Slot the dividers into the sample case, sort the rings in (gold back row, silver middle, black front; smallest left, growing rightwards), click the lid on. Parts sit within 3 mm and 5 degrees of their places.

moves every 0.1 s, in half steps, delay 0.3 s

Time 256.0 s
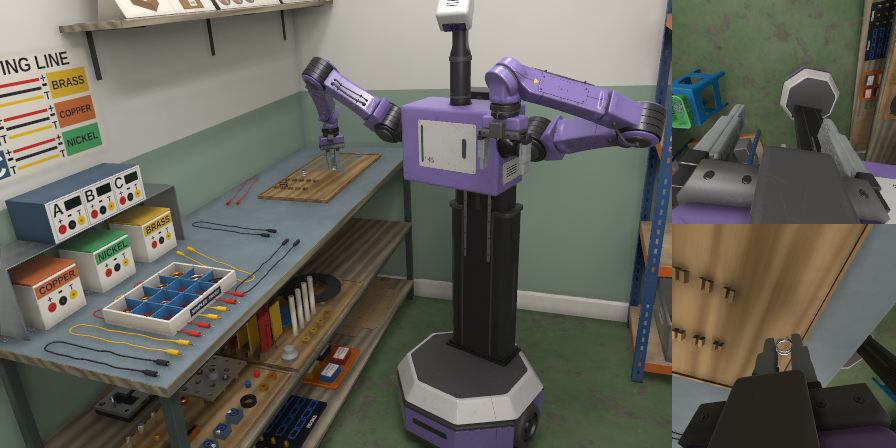C522 R485661793500600500598500518020e481559722 L593607577500600500426500568094e670584572

hold
hold
hold
B501500501
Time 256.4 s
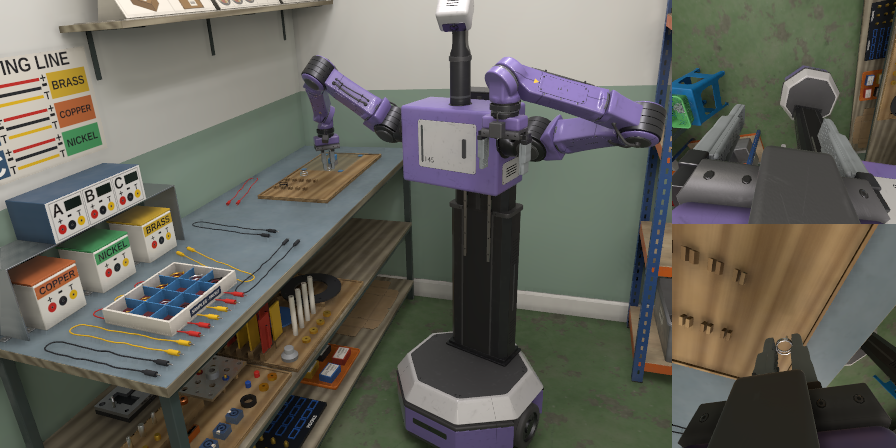C522 R480659787500600500598500518020e481558718 L593607577500600500426500568094e670584572

B506500504
B516500510
B528500516
B540500518
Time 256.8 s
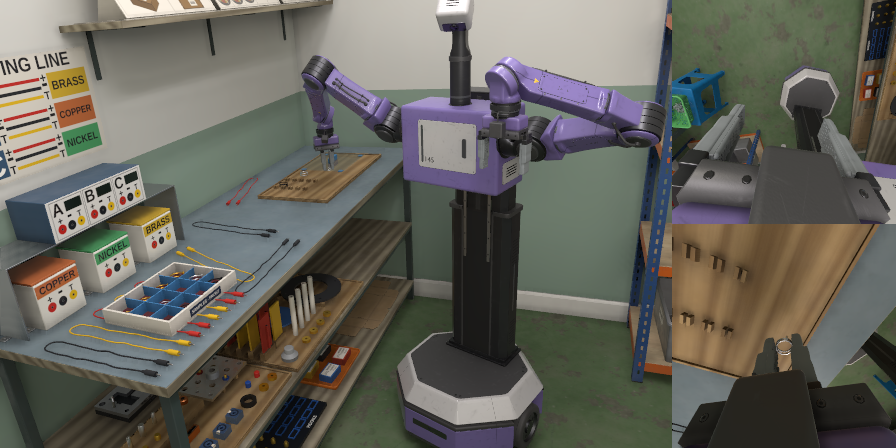C522 R479659787500600500598500519020e481558717 L593607577500600500426500567094e670584572

B549500523
L497502495 B557501530
R499500498 B562501536
B566501539
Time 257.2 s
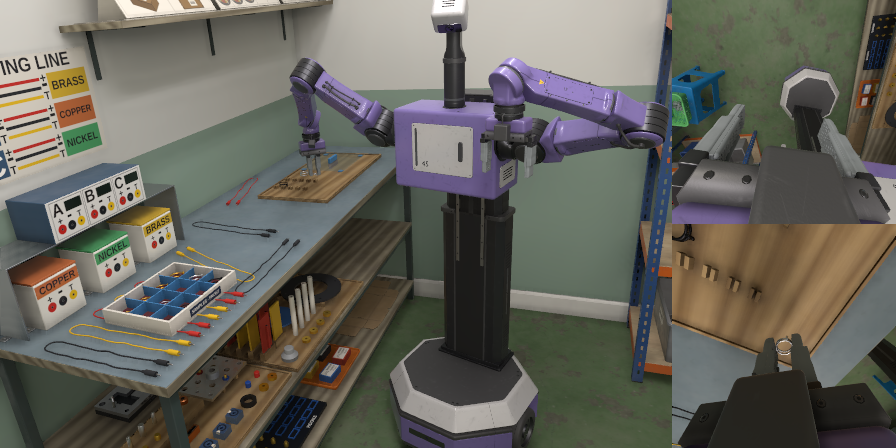C522 R464659768500600500597500526020e472558702 L592607567500600500421500562094e670584569

B566501540
B565501541
B561501539
B555501537
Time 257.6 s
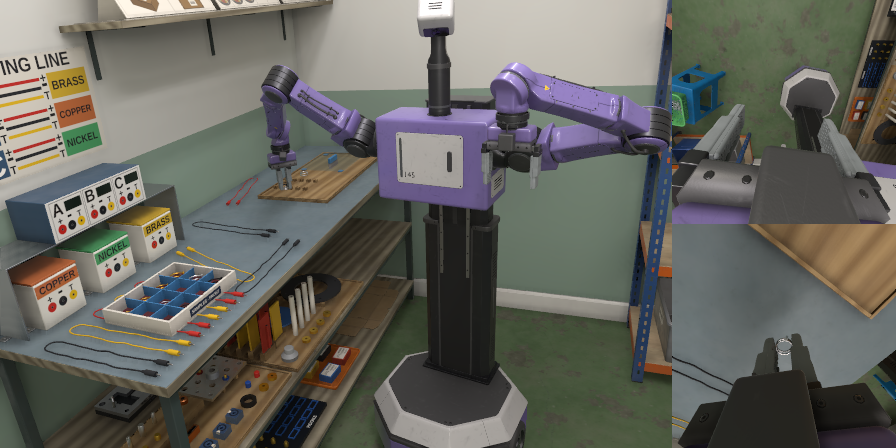C522 R438659731500600500593500537020e455558668 L589607547500600500415500552094e666585557

B547500532
B537500525
B526500519
B514499512
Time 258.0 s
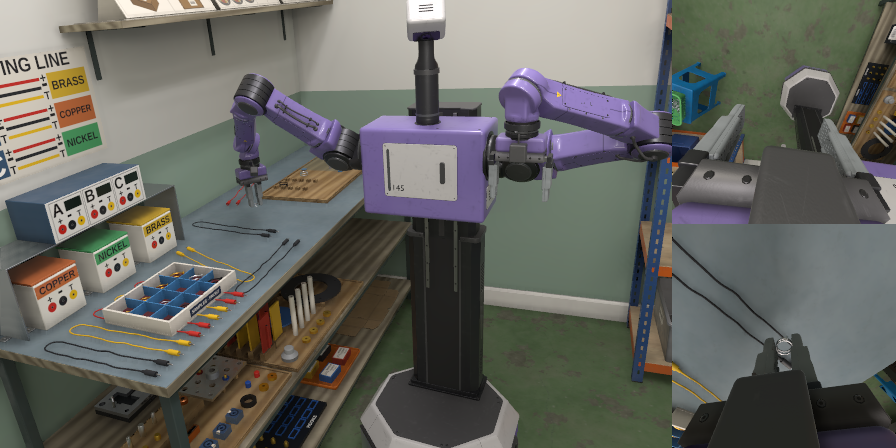C522 R417659693501600500588499547020e441558631 L588608526500600500409500542094e664585546

R502500507
L500498506
hold
hold
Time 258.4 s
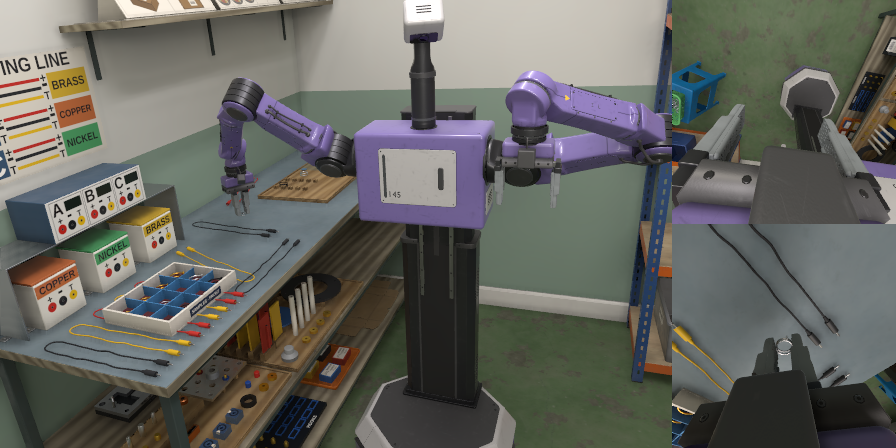C522 R411659678501600501586499551020e436558613 L588608519500600500408500539094e663585541

hold
L501500498
hold
hold
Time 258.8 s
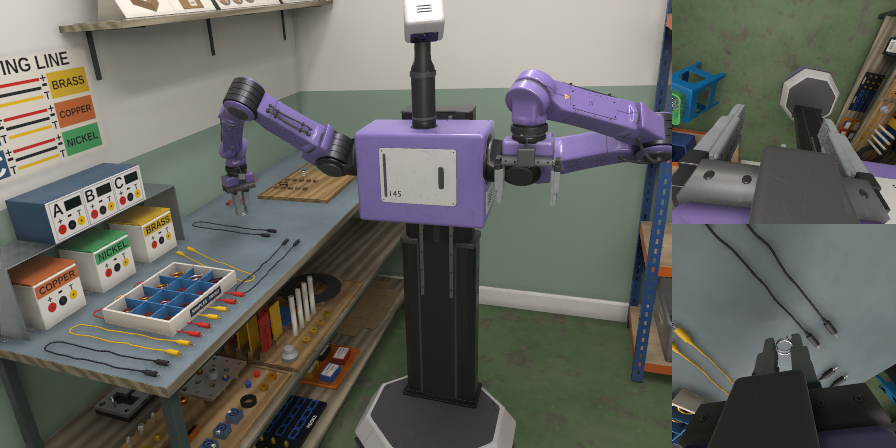C522 R411659678500600500586500551020e436558614 L589607520500600500408500538094e663584541

hold
hold
R492500472500504500500 B500500500
R481500444500508500500
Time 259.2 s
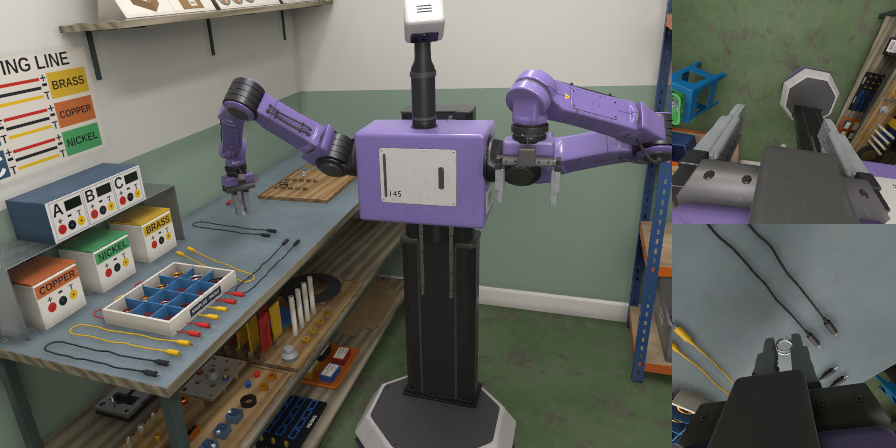C522 R411659678500600500586500551020e436558613 L589607520500600500408500538094e664584541

R469498409500512500500
R462498386500514500500e533496426
R457500372500516500500e537500421
R455500365500516500500e538504422
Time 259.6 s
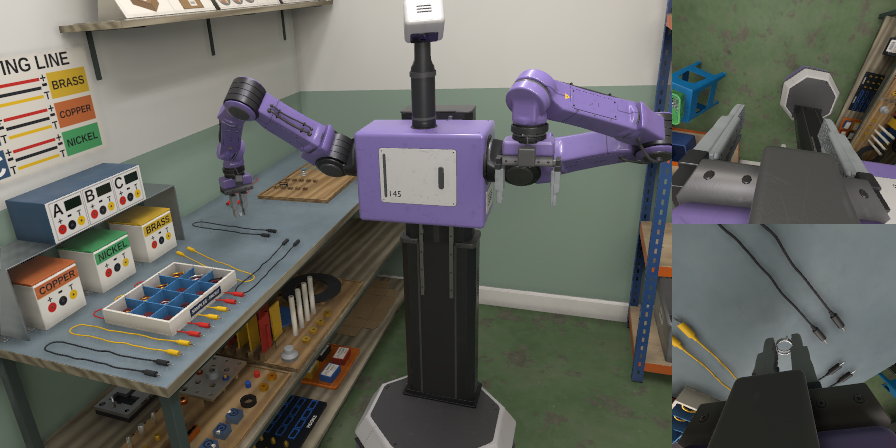C522 R409659673500600500587500549020e437557611 L589607520500600500408500538094e664584541

R454500363498516499500e541504427
R452500362498516499500e541508433
R452500362498518501500e540510439
R453500360498518501500e536514442
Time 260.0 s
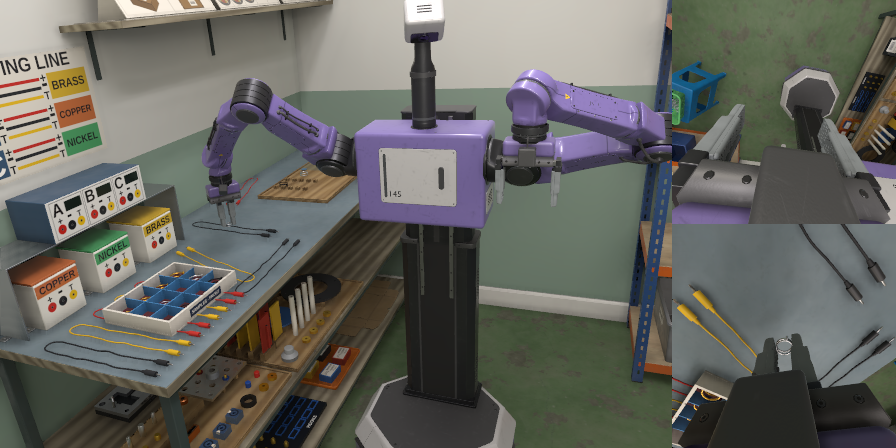C522 R402659653500600501591499541020e443557599 L589607520500600500408500538094e664584541

R453500360498518501500
R452500362500518500500
R452500362500516500500
R454500363500516500500e520526460
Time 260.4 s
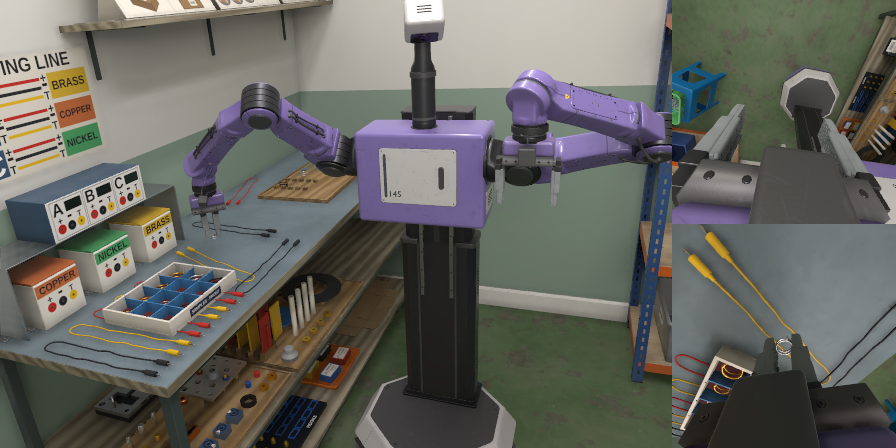C522 R395659633500600500594500533020e449559588 L589607520500600500408500538094e663584541

R455500361498516501500e515530463
R455500361498518501500e510532467
R453500360498518501500e502534473
R452500362498518499500e494536479
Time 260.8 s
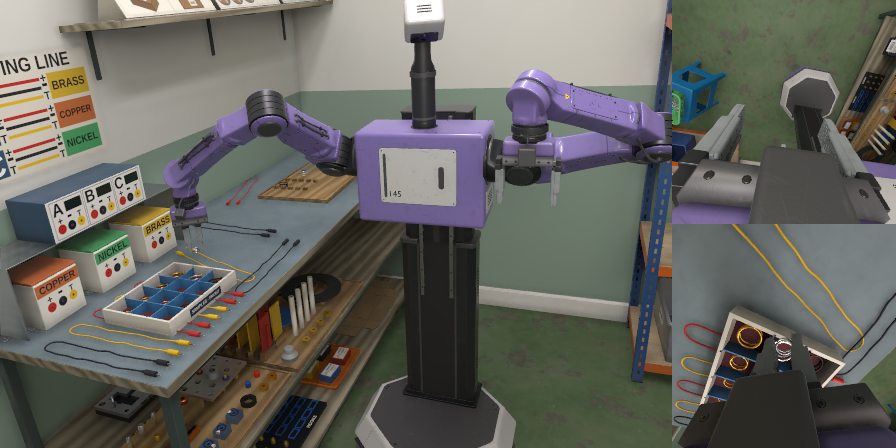C522 R387659608501600501597499523020e454562580 L589607520500600500408500538094e664584541

R452502362500518500500e489542482
R453504365499518502500e482546484
R454506369499516502500e476550489
R458510376498516501500e471552493
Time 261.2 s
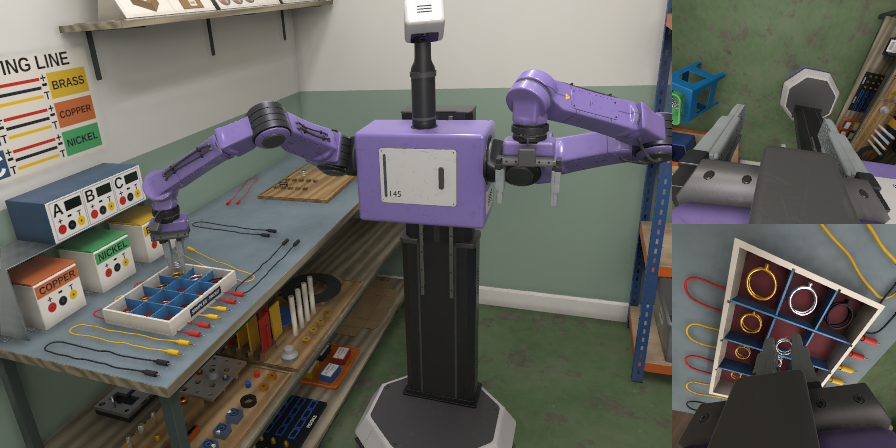C522 R379659585501600500599499512020e455568575 L589607520500600500408500538094e664584541

R462516390498514501500e467556498
R468522407498512501500
R475530432498510501500
R482534455
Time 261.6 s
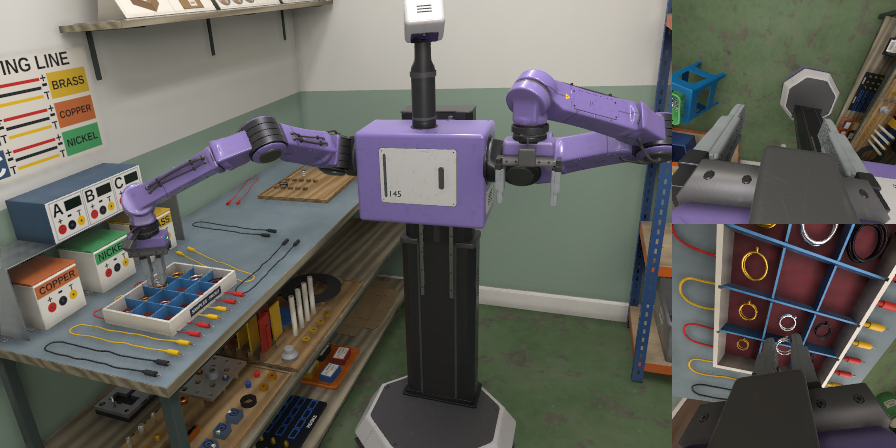C522 R372660564501600501600499503020e451576573 L589607520500600500408500538094e664584541

R489526476
hold
hold
R500502500
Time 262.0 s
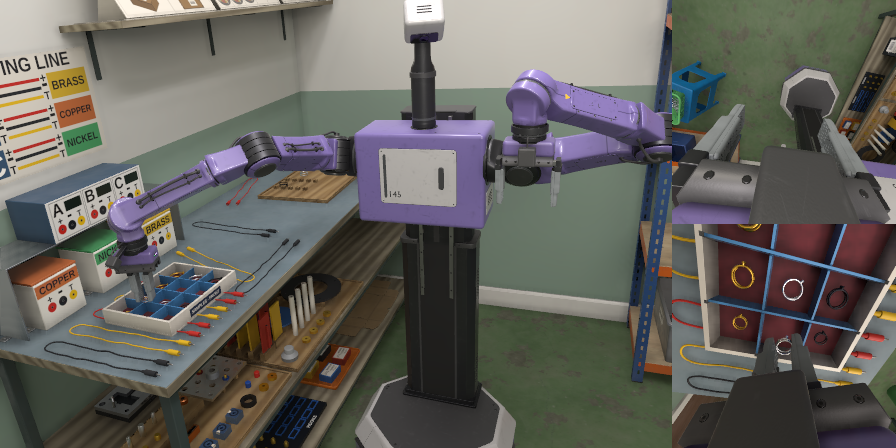C522 R369665553500600500600500498020e446584573 L589607520500600500408500538094e664585541

hold
hold
R499516502
R499532502
R499548502
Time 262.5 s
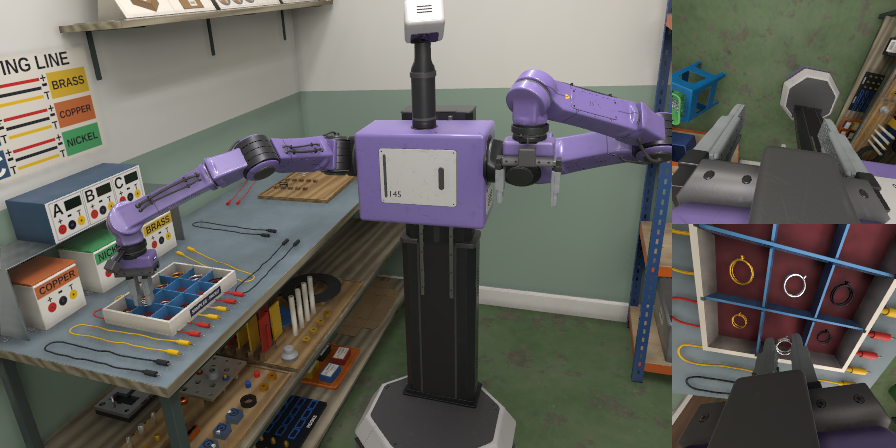C522 R368667552500600500600500498020e445586574 L589607520500600500408500538094e663584541

R498552501
R499548502
R500536500
R500522500
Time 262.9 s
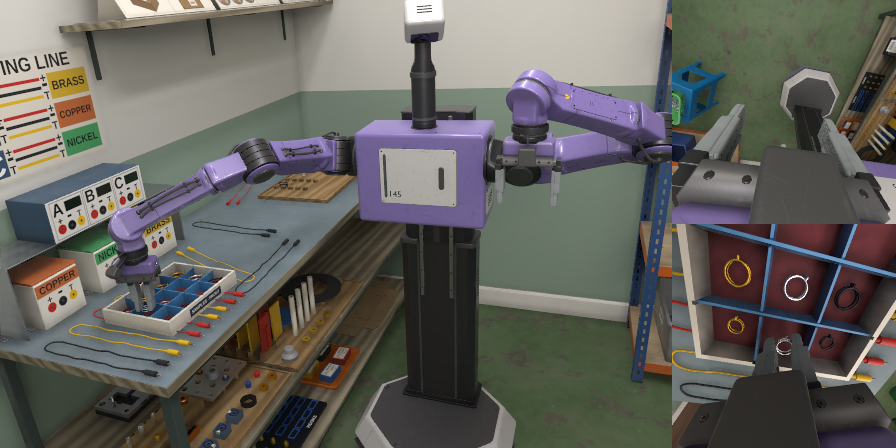C522 R368672552500600500600500498020e445588574 L589607520500600500408500538094e663584541

R500510500
R500504500
hold
hold
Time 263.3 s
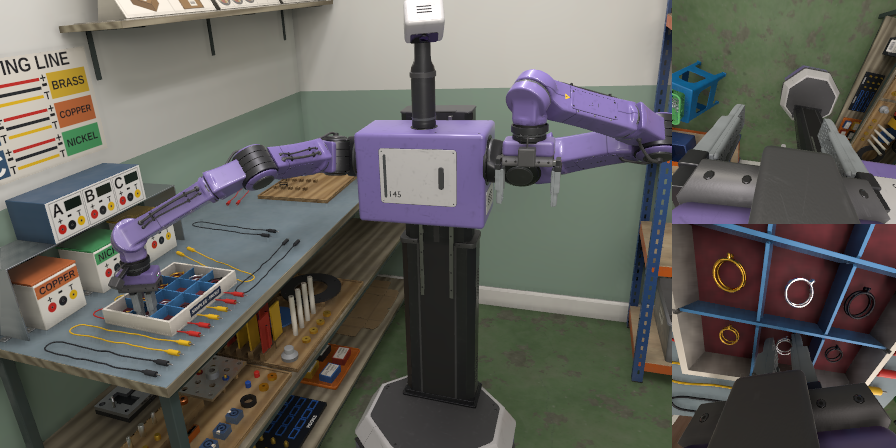C522 R368677552500600500600500498020e443592574 L589607520500600500408500538094e663584541

hold
R500502500502500501510
R500502500502500501507
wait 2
R500496500
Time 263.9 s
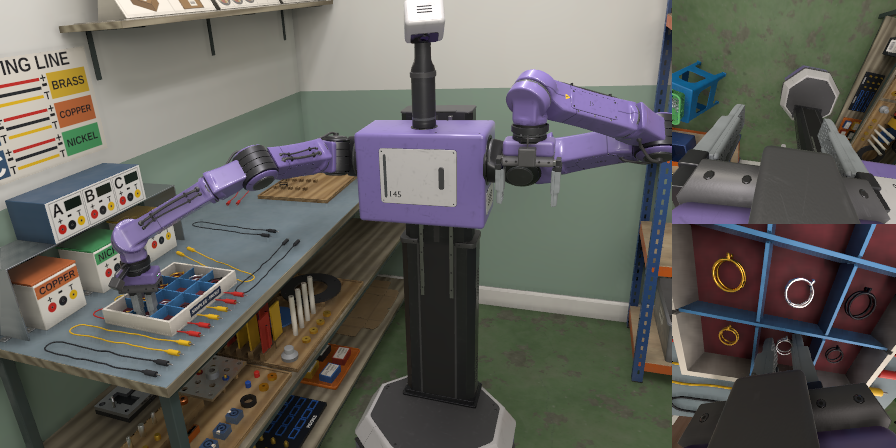C522 R368678552500600500600500498022e443593574 L589607520500600500408500538094e663584541

R500486500
R500472500
R500456500e509478497
R501440502
R500428513
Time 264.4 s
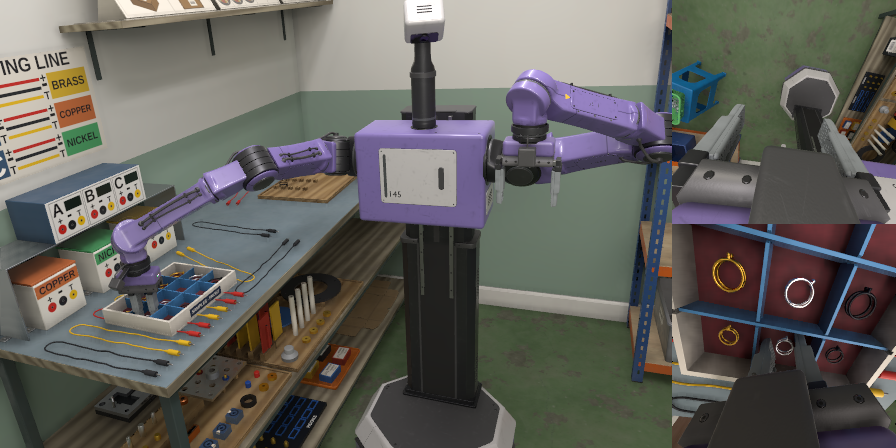C522 R368677552500600500600500498027e444592574 L589607520500600500408500538094e663584541

R500422529
R501434551
R501452567
R501474571
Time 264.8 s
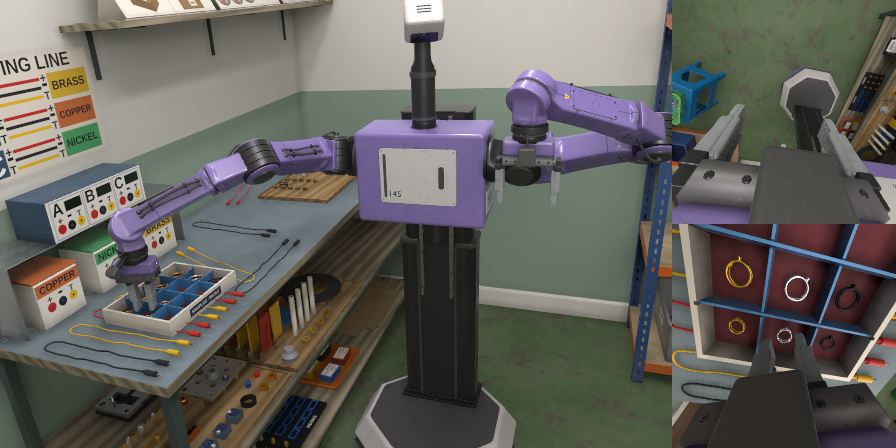C522 R368669552500600500600501498027e445588573 L589607520500600500408500538094e664584541

R500488563e502478507
R499496544e501490502
hold
hold
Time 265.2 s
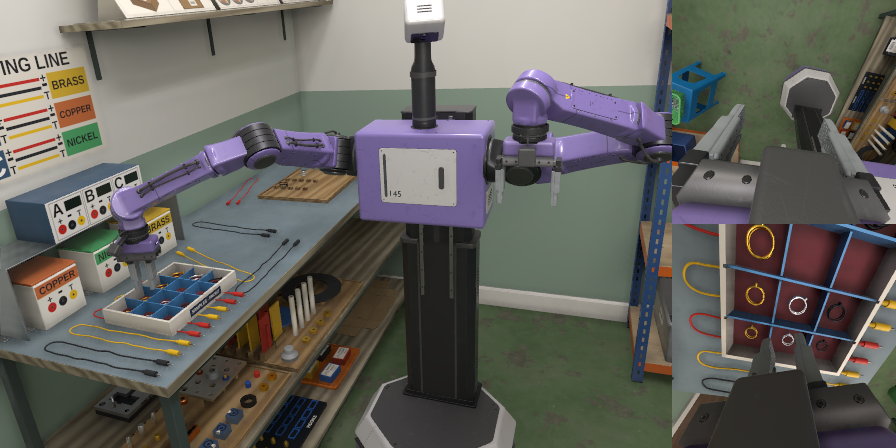C522 R368660561499600500600501498027e447579575 L589607520500600500408500538094e664584541

hold
hold
hold
B494500496
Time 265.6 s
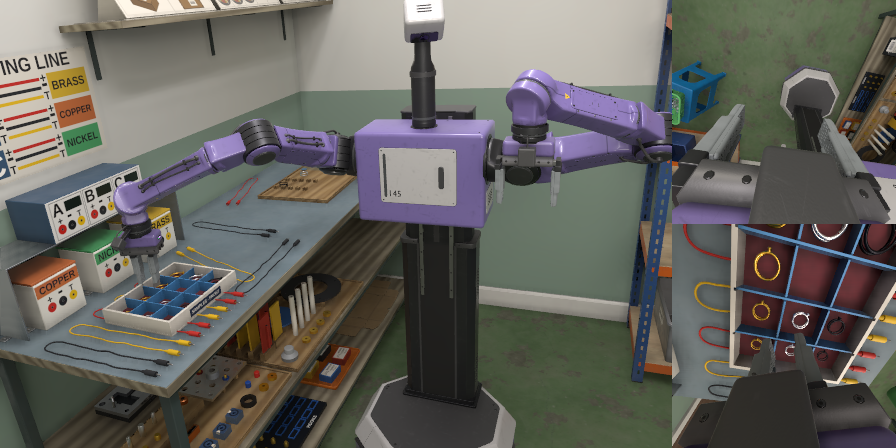C522 R368659567500600500600500498027e447578575 L589607520500600500408500538094e664584541

B483500489
B471501480
R503494511498502499500 B460501471
B451502465
L501498504 B443502461
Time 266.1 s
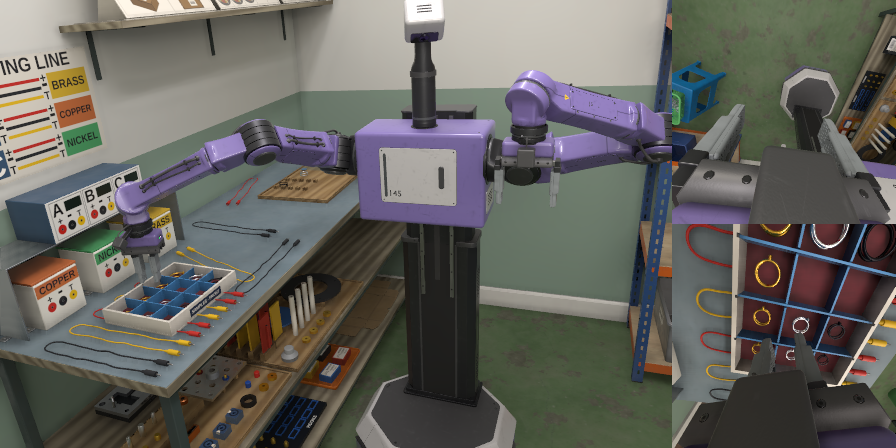C522 R368660569500600501600500497027e448578579 L589608520500600500408500539094e664584543

B438502458
R502498501 B434503457
R501498502 B433503455
B435503457
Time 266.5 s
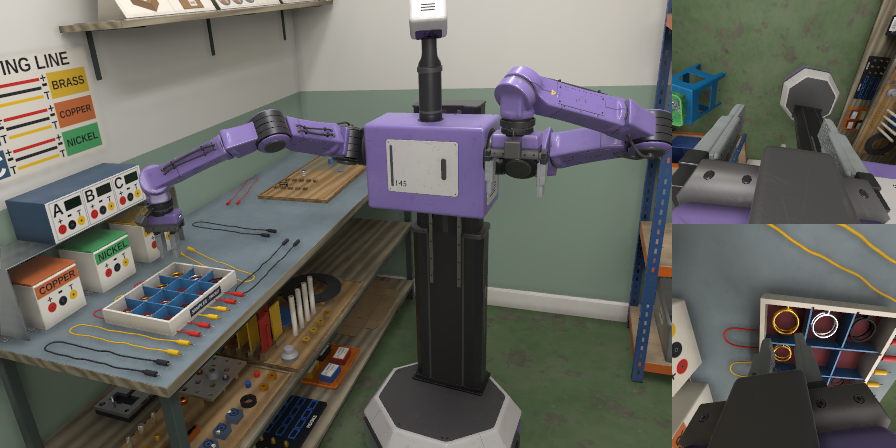C522 R373660609500600500599500486027e453578608 L587607537500600500412500548094e664584550

B440502460
B446502464
B454502469
R499500496 B463501476
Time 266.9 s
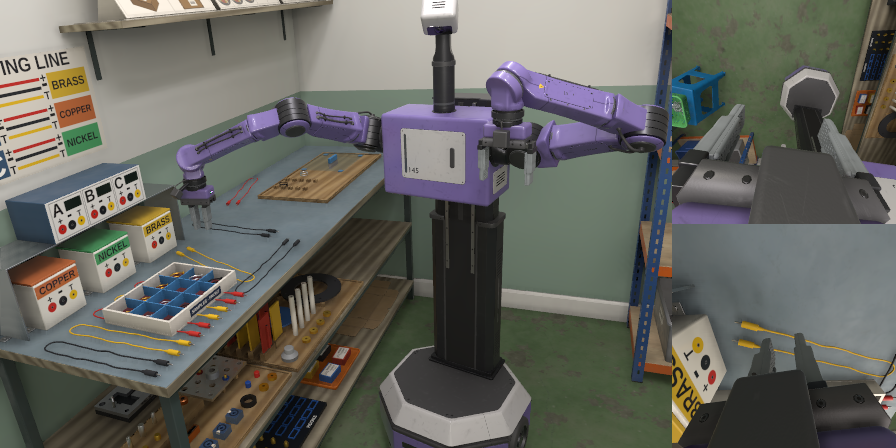C522 R384659652500600500597500475027e464578647 L588607557500600500419500558094e666584562

B475501485
R499502491 B487500493
hold
hold
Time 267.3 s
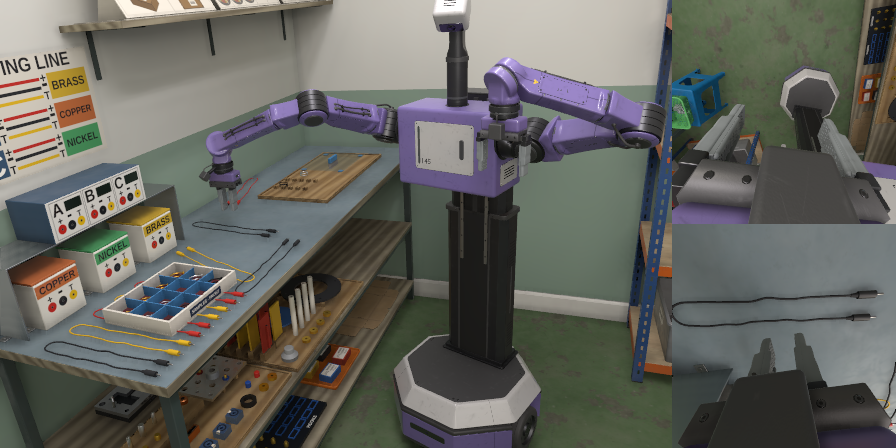C522 R399659693500600500593500464027e476578674 L592607575500600500426500567094e669584569

L499502498
hold
hold
R501498502
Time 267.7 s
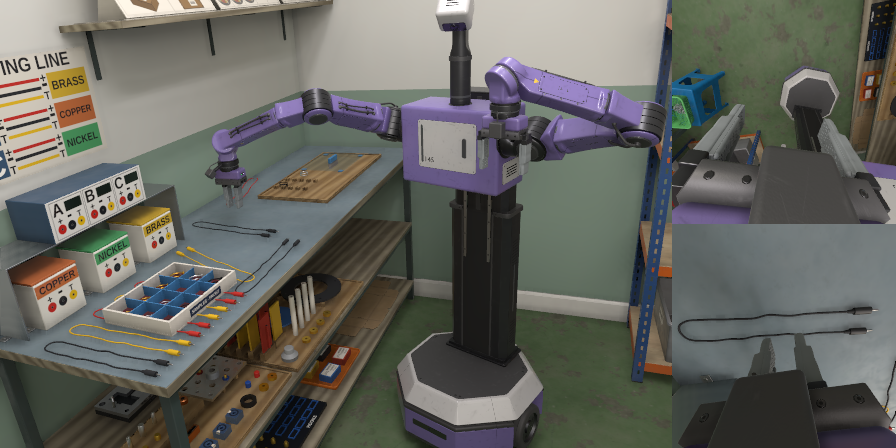C522 R401659697500600500593500463027e478578678 L593607577500600500426500568094e670584571

hold
hold
hold
hold
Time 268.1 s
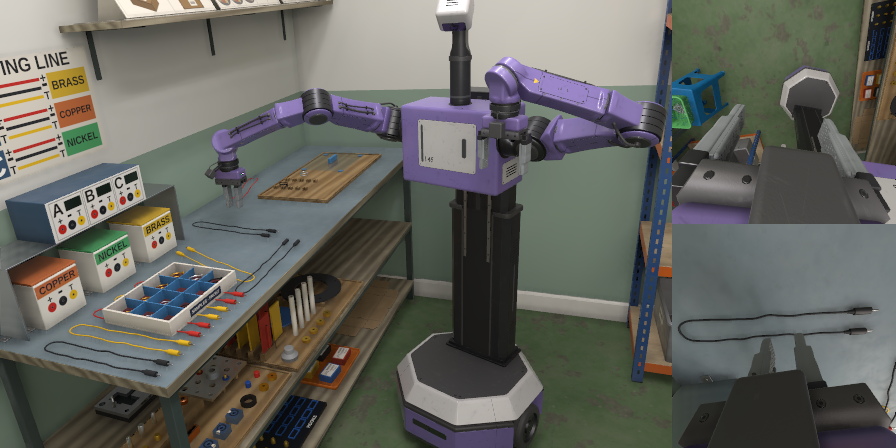C522 R401659697500600500593500463027e478578678 L593607577500600500426500568094e670584571

R510498528500494500522
R520498556500488500500
R533500592500480500500
R540500615500476500500e498474529
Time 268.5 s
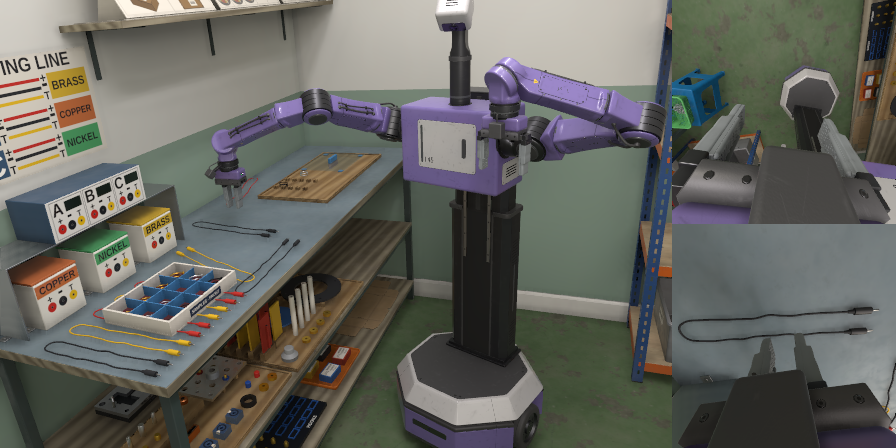C522 R401659697500600500593500463027e478578678 L592607577500600500426500568094e670584571

R546500629500472500500e493476536
R549500636500470500500e491478543
R550500638500470500500e489480551
R549500640500470500500e487482557
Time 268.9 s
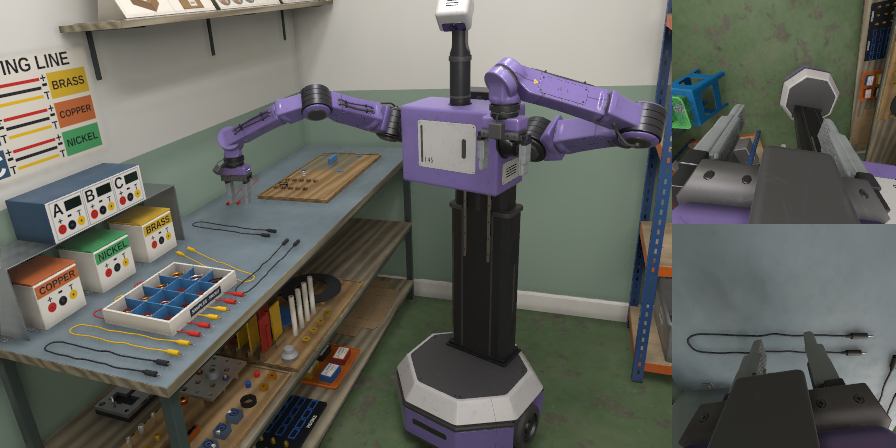C522 R405659709500600500596500471049e478574681 L592607577500600500426500568094e670584571

R551500641501470498500e485488562
R551500641501470498500
R552500639502470499500
R550500638502470501500
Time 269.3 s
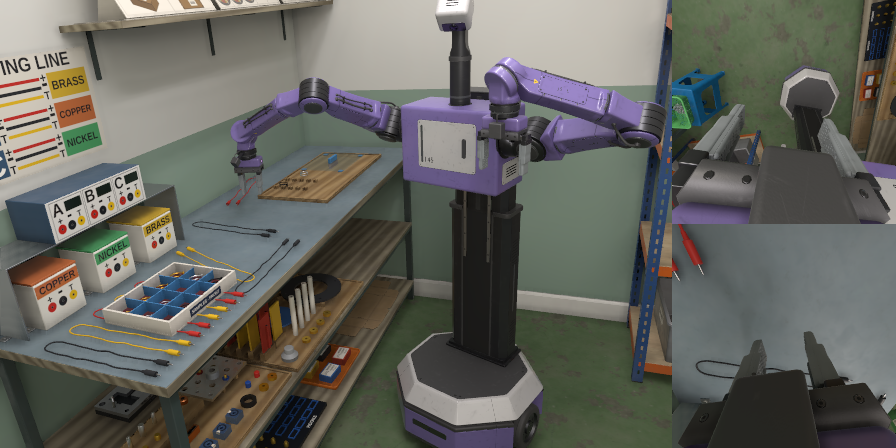C522 R412659728500600500599500486049e477570688 L592608577500600500426500568094e670584571

R550500638500470500500e488500580
R550500638500470500500
R550500638500470500500
R550500638502470501500
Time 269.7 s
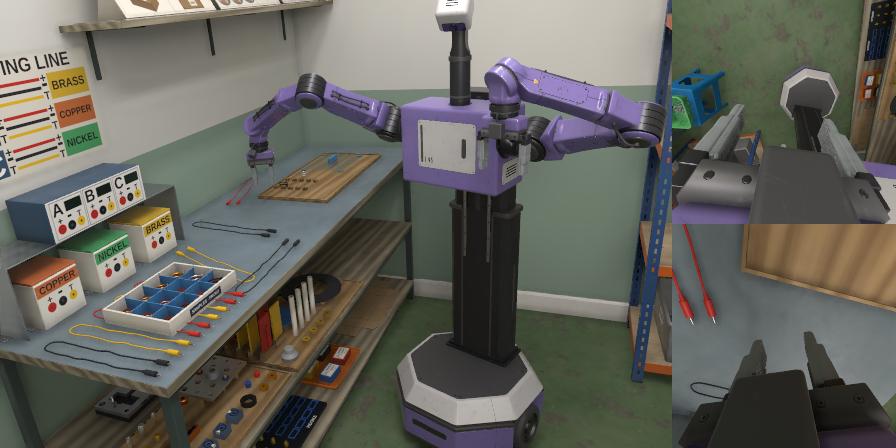C522 R420659751500600500600500503049e474569700 L592607577500600500426500568094e670584571

R549500640502470501500
R551500641502470501500e503526595
R552502639501470498500
R550502638500470500500
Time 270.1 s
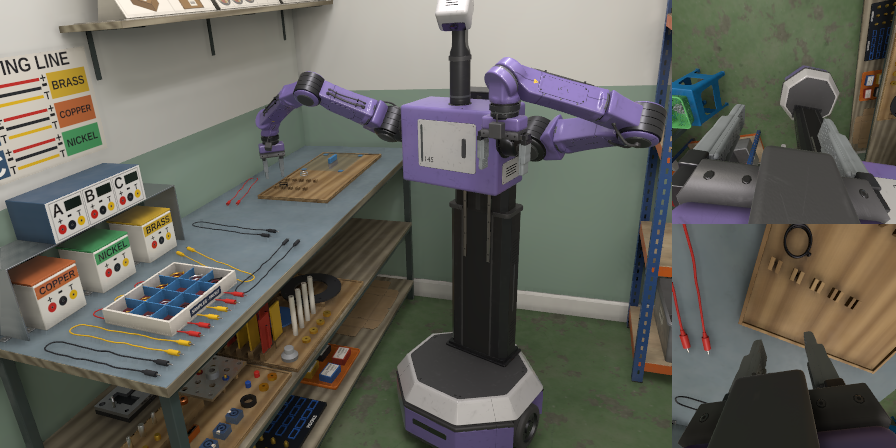C522 R429659777500600499598500522049e473569715 L592607577500600500426500568094e670584571

R550502638500470500500
R550504638502472501500
R547506634502472501500
R545512627502474501500
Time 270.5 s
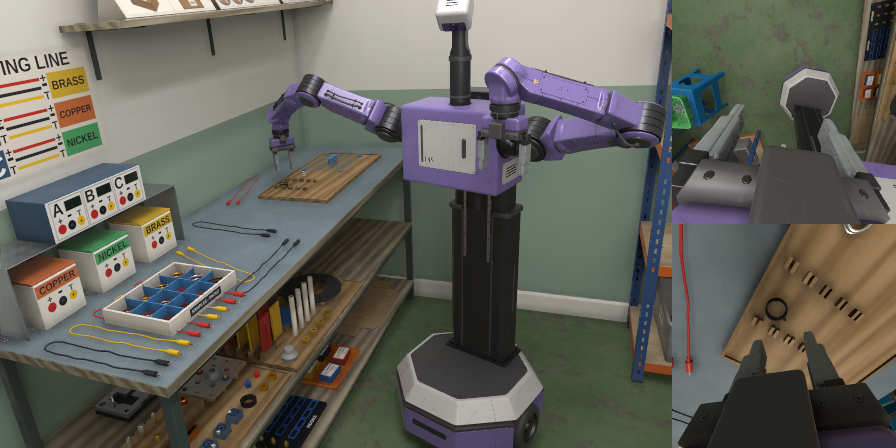C522 R436659797500600499593500536049e474574731 L592607577500600500426500568094e670584571

R539518612502476501500
R532526593502478501500
R523536568502484501500e529584557
R514540544502488501500
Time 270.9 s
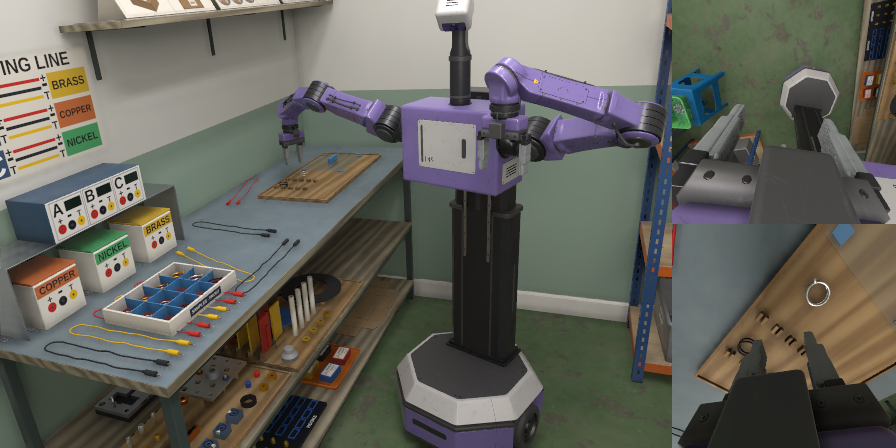C522 R444660822500600499585500553049e479583749 L592607577500600500426500568094e670584571

R507530525
hold
hold
hold
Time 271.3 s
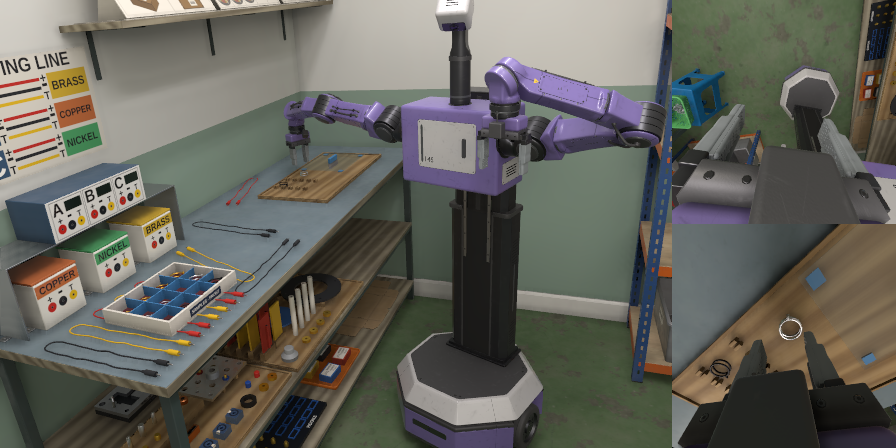C522 R449665835500600500579500561049e484596760 L592607577500600500426500568094e670584571

R500500500
hold
R502512499
R509532497
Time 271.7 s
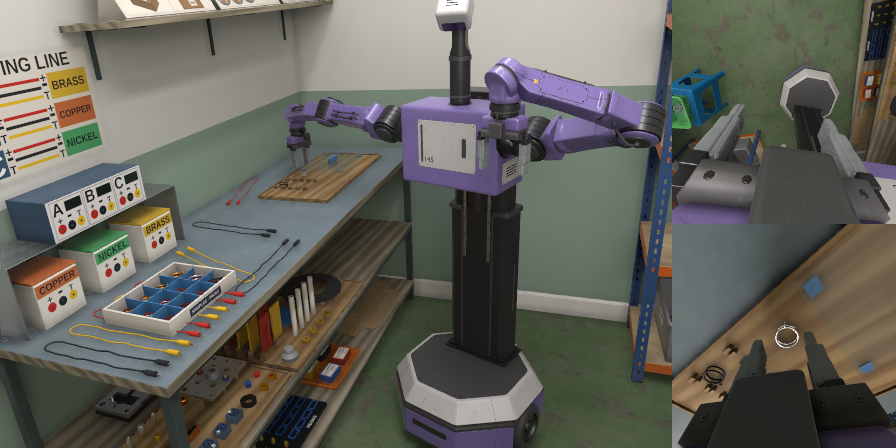C522 R449667836500600500578500562049e485599762 L592607577500600500426500568094e670584571

R512546493
R510550495
R505540497
hold
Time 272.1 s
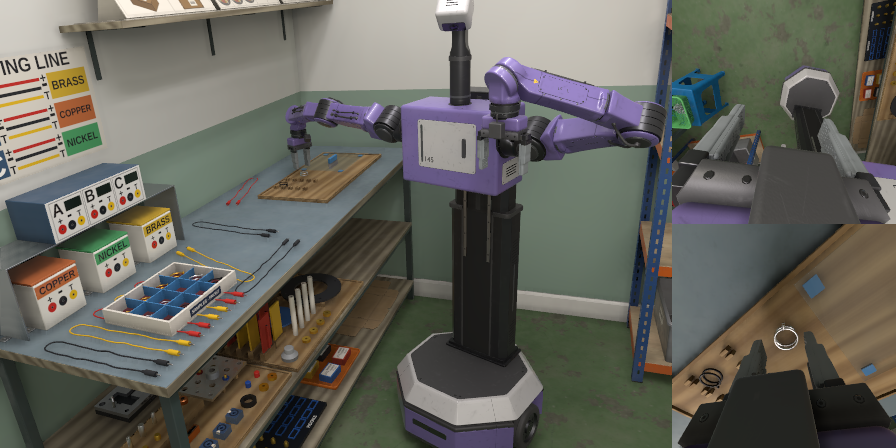C522 R450670836500600500578500562049e485599761 L592607577500600500426500568094e670584571

hold
hold
hold
R500500500500500500460
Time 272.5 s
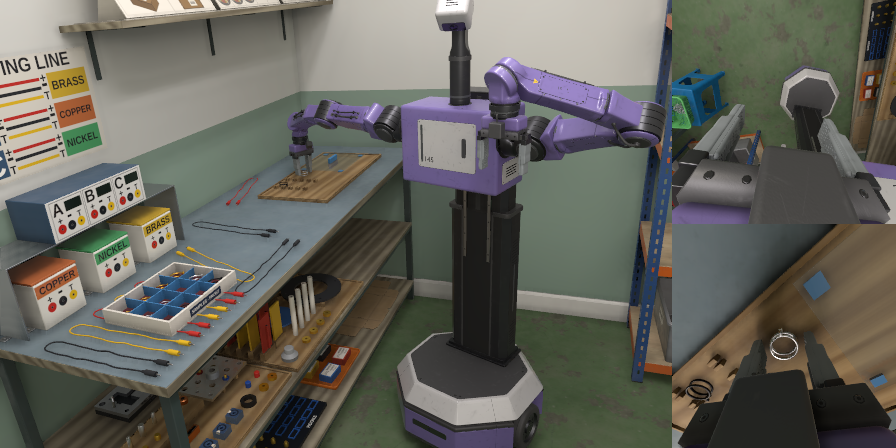C522 R451676835500600500578500562049e485600762 L592607577500600500426500568094e670584571

R500500500500500500460
R500500500500500500460
R500500500500500500490
R500500500500500500490
R500498500500500500490
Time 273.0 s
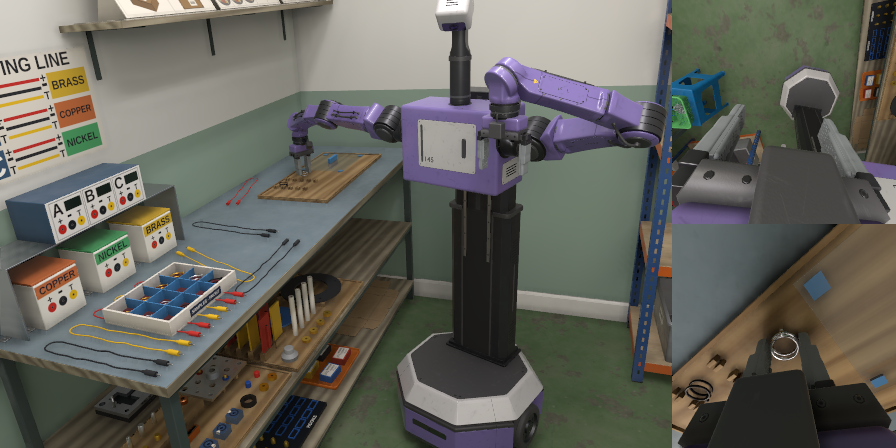C522 R451676835500600500578500562037e485600762 L592607577500600500426500568094e670584571

R500492500
R500478500
R501462498
R500442492
R503428482
R503428461
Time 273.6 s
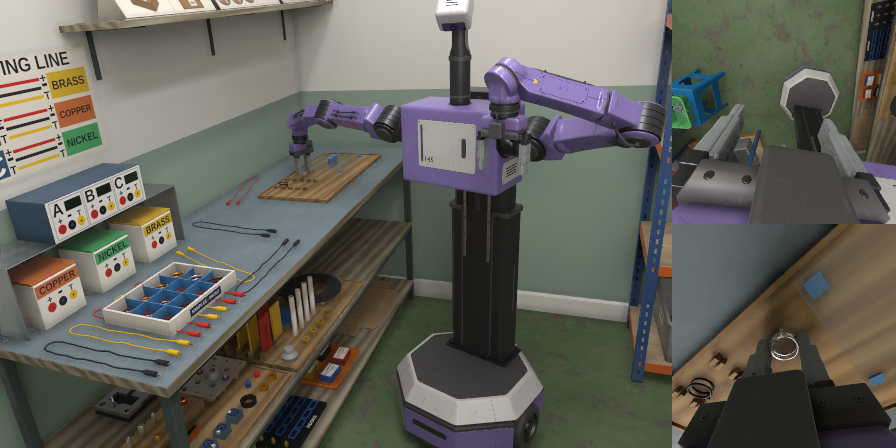C522 R451674836500600500578500562036e485600761 L592607577500600500426500568094e670584571

R503438440
R503458428
R504476424
R504490432
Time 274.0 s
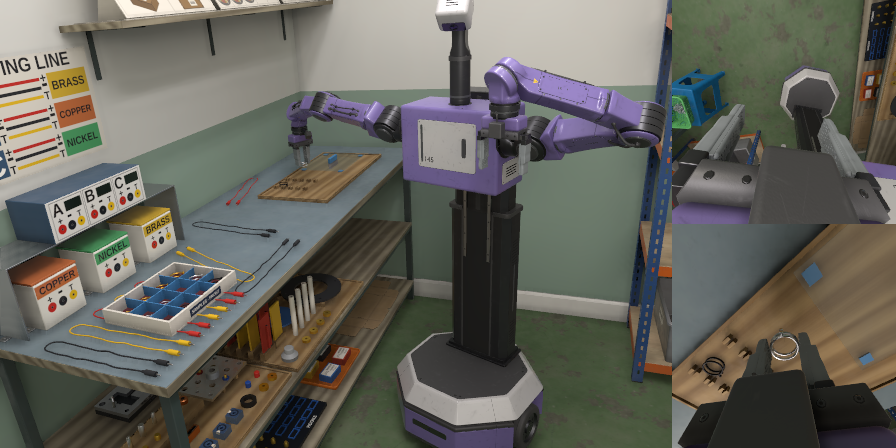C522 R451664832499600501578500562036e482592757 L592607577500600500426500568094e670584571

R503498442
R503500463
R502500480
hold
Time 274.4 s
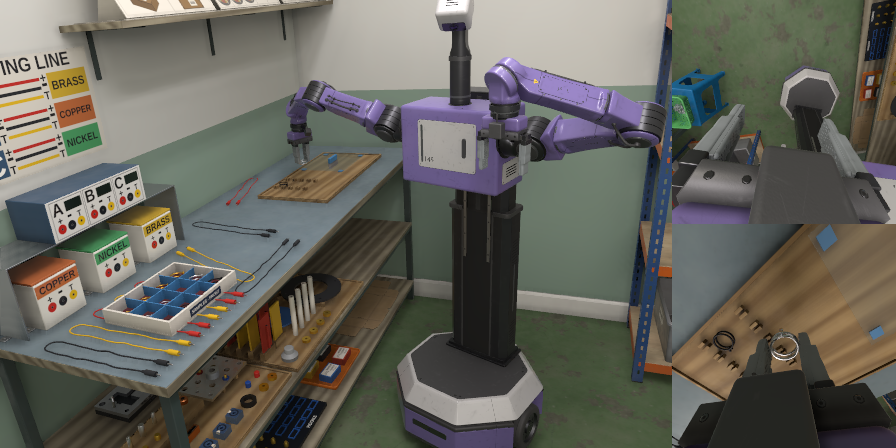C522 R452659822500600501578500562036e477580745 L592607577500600500426500568094e670584571

hold
hold
B501500500
B507500499
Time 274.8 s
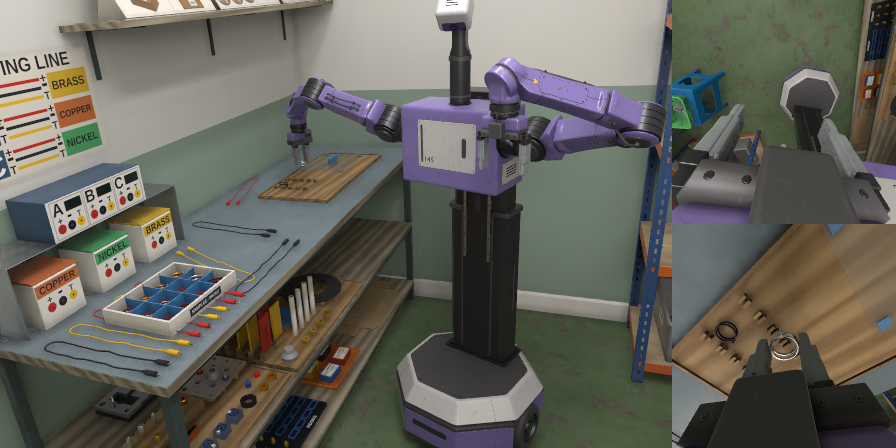C522 R452659817500600500578500562036e476578741 L592607577500600500426500568094e670584571

B519500496
B534500494
B546500492
B555500490
B560499488
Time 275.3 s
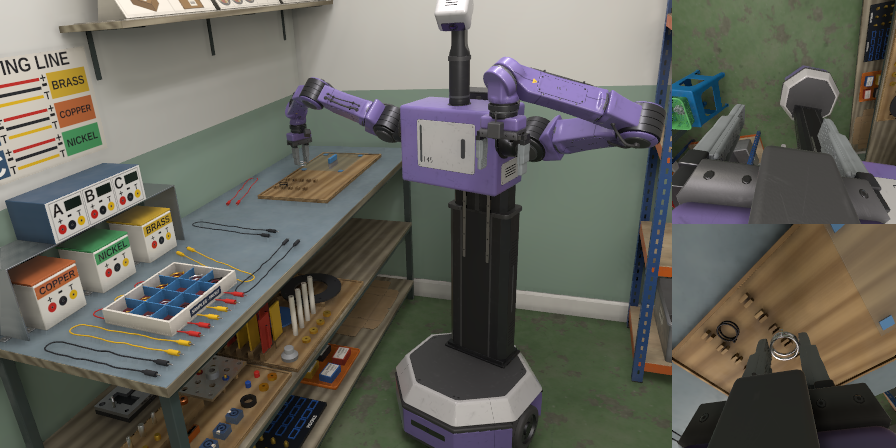C522 R451659816500600500579501562036e474578739 L590607575499600499427500568094e667584568

B562499488
B560499489
B555500491
B547500492
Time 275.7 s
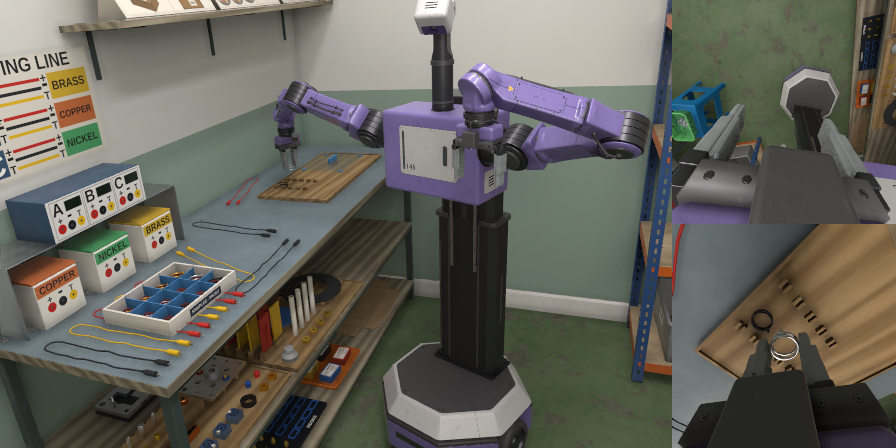C522 R439659803500600500580500559036e461578727 L571608558500600500429500570094e648584550

B536500493
B522500495
hold
hold
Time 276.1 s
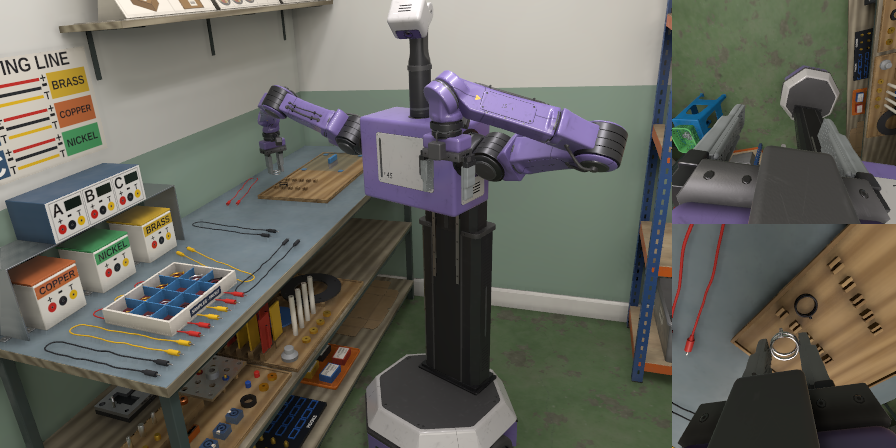C522 R427659792500600500582500557036e446578713 L553608543500600500431500572094e628584532

hold
hold
hold
hold
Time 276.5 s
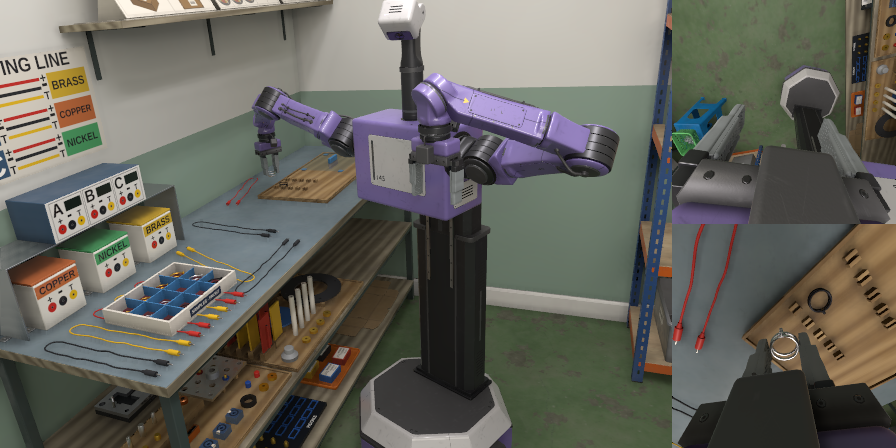C522 R423659788500600500583500556036e442578711 L546607538500600500431500573094e623584527

hold
hold
hold
hold
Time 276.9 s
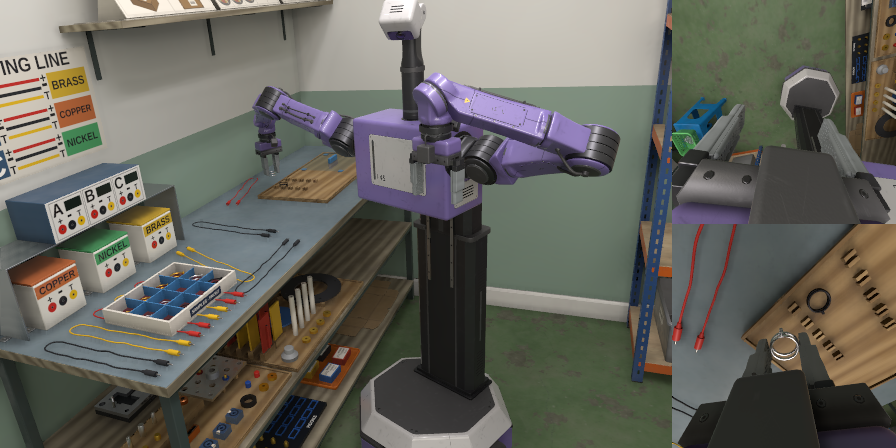C522 R423659788500600500583500556036e442578711 L546608538500600500431500573094e623584527

R492500470500504500500
R487500440500508500500
R480498402500514500500
R475498377500518500500
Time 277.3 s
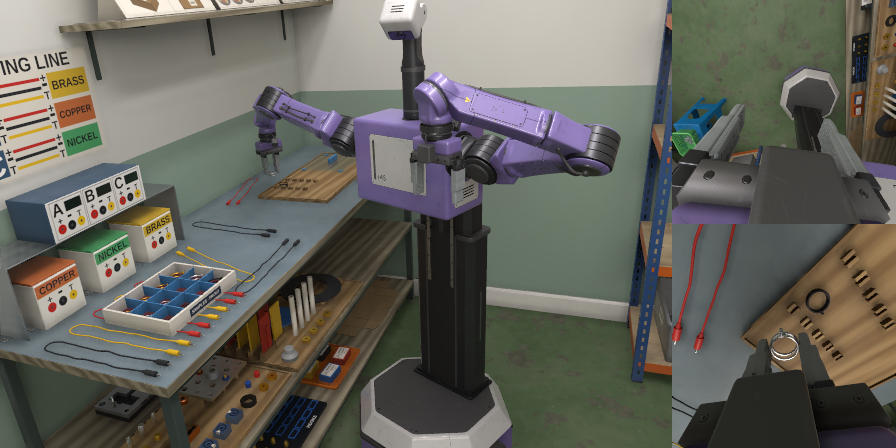C522 R423659788500600500583500556036e442578711 L546607538500600500431500573094e623584527

R471498362500520500500
R471500355498520499500e488462381
R471500353498520499500e494468381
R471500353498520499500e503474382
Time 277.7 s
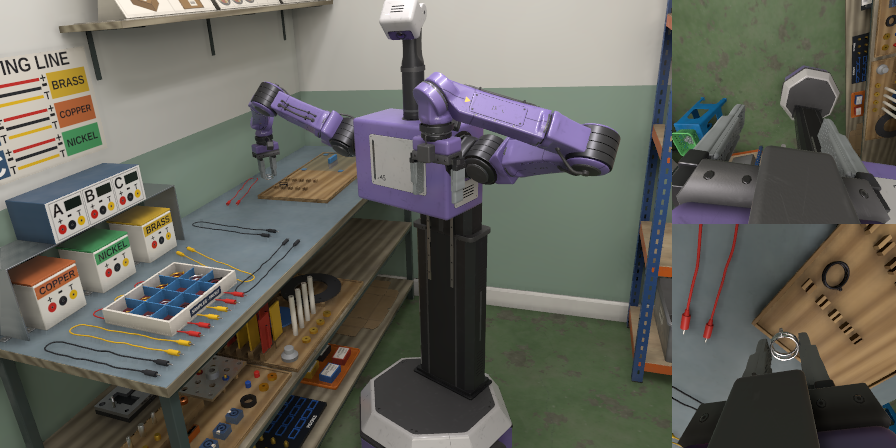C522 R420659776499600501586500551036e440572700 L546607538500600500431500573094e623584527

R470500353498520499500e510476384
R470500353498520499500e518480386
R470500353498522499500e525482391
R470500353498522499500e531486392
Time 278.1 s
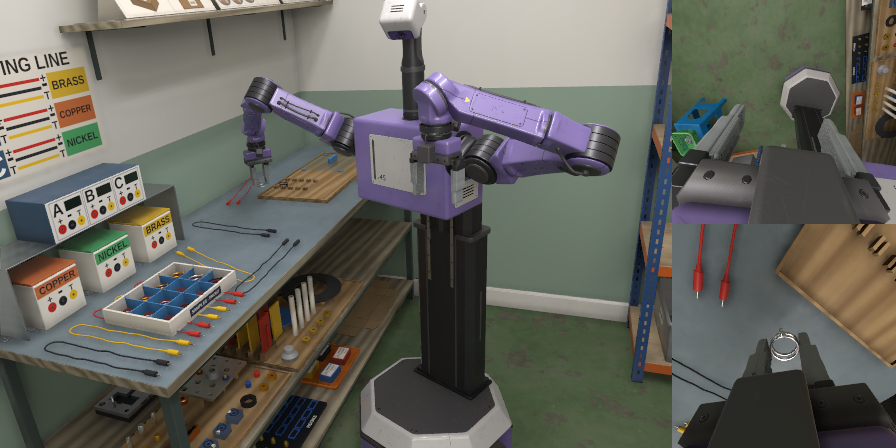C522 R416659755499600501591500542036e439566680 L546607538500600500431500573094e623584527

R470500353498522499500e536490396
R470500353498520499500e540492401
R470500353498520499500e545496407
R468498352498520499500e548498412
